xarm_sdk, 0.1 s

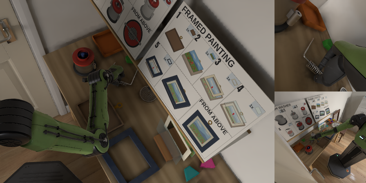R 469 -464 18, -6 -30 -95, 92 -39 7, 5, tips 15 32 124, 16 60 126, 6 44 63, -10 42 56. Base. Camera -236 -430 1257, 46 -9 -88, -7 -100 6
arm.set_servo_cartesian([468.6, -463.8, 18.0, 176.0, 17.6, 66.0])
arm.set_gripper_position(43)
arm.move_thumb(15.2, 32.3, 124.3)
arm.move_index(15.5, 60.0, 125.9)
arm.move_middle(6.4, 44.4, 62.7)
arm.move_ring(-10.2, 42.5, 55.7)
base.move(0.0, 0.0, 0.0)

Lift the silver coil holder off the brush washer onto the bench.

arm.set_servo_cartesian([467.9, -463.9, 15.9, 175.9, 17.5, 66.1])
arm.set_gripper_position(48)
arm.move_thumb(15.1, 30.7, 124.3)
arm.move_index(15.6, 61.6, 125.9)
arm.move_middle(6.4, 43.7, 62.7)
arm.move_ring(-10.2, 42.5, 55.6)
